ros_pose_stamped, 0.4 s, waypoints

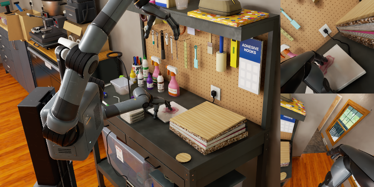R 431 82 703, 0 0 -100, 100 0 0, 96, tips 17 -13 122, 29 106 123, 6 107 125, -18 107 121. L 315 672 24, 13 15 -98, -70 -68 -20, 96, tips 17 13 122, 29 -106 123, 6 -107 125, -18 -107 121. Camera 645 -1255 1115, -21 88 -44, 98 19 -8
right_pose: {position: {x: 0.4308, y: 0.0816, z: 0.7027}, orientation: {x: -0.707, y: -0.707, z: 0.000, w: 0.000}}
right_gripper: {position: 0.0960}
right_thumb: {thumb_x: 0.0168, thumb_y: -0.0127, thumb_z: 0.1219}
right_index: {index_x: 0.0291, index_y: 0.1059, index_z: 0.1235}
right_middle: {middle_x: 0.0056, middle_y: 0.1070, middle_z: 0.1246}
right_ring: {ring_x: -0.0180, ring_y: 0.1068, ring_z: 0.1211}
left_pose: {position: {x: 0.3146, y: 0.6716, z: 0.0239}, orientation: {x: -0.917, y: 0.385, z: -0.032, w: 0.097}}
left_gripper: {position: 0.0960}
left_thumb: {thumb_x: 0.0167, thumb_y: 0.0132, thumb_z: 0.1217}
left_index: {index_x: 0.0291, index_y: -0.1060, index_z: 0.1235}
left_middle: {middle_x: 0.0056, middle_y: -0.1069, middle_z: 0.1246}
left_ring: {ring_x: -0.0180, ring_y: -0.1070, ring_z: 0.1210}

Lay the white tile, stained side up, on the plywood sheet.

right_pose: {position: {x: 0.4305, y: 0.0815, z: 0.7029}, orientation: {x: -0.707, y: -0.707, z: 0.000, w: 0.000}}
left_pose: {position: {x: 0.3160, y: 0.6731, z: 0.0274}, orientation: {x: -0.917, y: 0.385, z: -0.033, w: 0.098}}
left_thumb: {thumb_x: 0.0169, thumb_y: 0.0126, thumb_z: 0.1220}
